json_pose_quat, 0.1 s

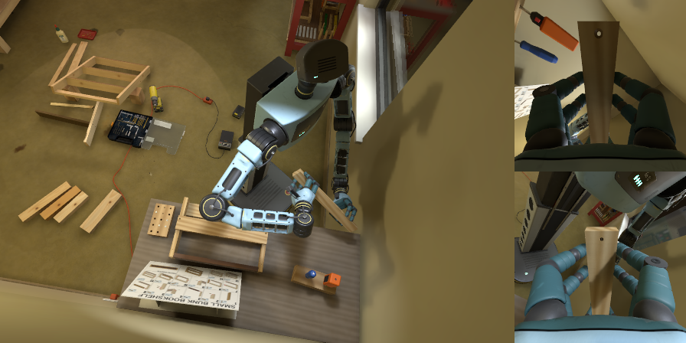R 253 -169 382, -51 75 -42, 33 62 71, 30, tips 18 -22 130, 19 25 131, -19 24 131, -19 -22 130. L 479 -91 205, 53 -74 42, 34 63 70, 31, tips 19 22 130, 19 -25 131, -19 -25 131, -19 22 130. Base. Camera 363 -667 1441, -23 34 -91, 72 69 8
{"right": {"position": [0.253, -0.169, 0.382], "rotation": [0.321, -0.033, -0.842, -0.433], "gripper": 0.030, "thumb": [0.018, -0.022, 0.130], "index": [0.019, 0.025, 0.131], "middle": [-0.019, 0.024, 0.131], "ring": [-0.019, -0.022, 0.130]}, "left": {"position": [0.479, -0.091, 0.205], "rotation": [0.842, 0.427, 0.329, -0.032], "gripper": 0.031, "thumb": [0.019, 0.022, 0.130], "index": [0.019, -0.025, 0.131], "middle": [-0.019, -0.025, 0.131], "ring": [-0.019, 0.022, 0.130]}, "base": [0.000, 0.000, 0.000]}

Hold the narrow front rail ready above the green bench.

{"right": {"rotation": [0.319, -0.031, -0.842, -0.434], "gripper": 0.011, "thumb": [0.018, -0.021, 0.130], "index": [0.019, 0.026, 0.131], "middle": [-0.019, 0.024, 0.132], "ring": [-0.019, -0.023, 0.130]}, "left": {"rotation": [0.842, 0.427, 0.329, -0.033], "gripper": 0.016, "thumb": [0.019, -0.020, 0.103], "index": [0.019, 0.031, 0.082], "middle": [-0.019, 0.031, 0.082], "ring": [-0.019, -0.031, 0.083]}}
